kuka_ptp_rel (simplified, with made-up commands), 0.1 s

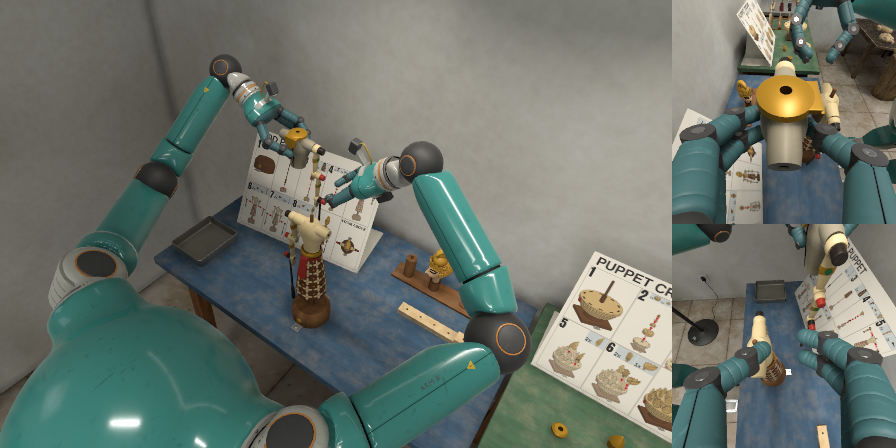R joints 112 55 -48 92 115 -72 67, 513 28 400, 4 73 -68, 100 -2 4, 25, tips 0 -21 145, 12 21 146, -12 21 146. L joints 89 55 -6 71 -67 102 -135, 571 187 411, 1 -87 -50, -100 -1 -1, 34, tips 0 26 145, 12 -26 146, -12 -24 146. Torso joints 403. Base. Camera -80 -380 991, 60 41 -69, 60 -80 4

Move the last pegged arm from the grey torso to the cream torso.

R: PTP_REL {A1 -2.17, A2 -0.26, A3 1.90, A4 -1.06, A5 1.17, A6 2.16, A7 -2.22}
R: GRIP(20.9)
R: SET_thumb({thumb_x 0.0, thumb_y 2.4, thumb_z -0.8})
R: SET_index({index_x 0.0, index_y -1.4, index_z 0.0})
R: SET_middle({middle_x 0.0, middle_y -0.6, middle_z -1.0})
L: GRIP(19.1)
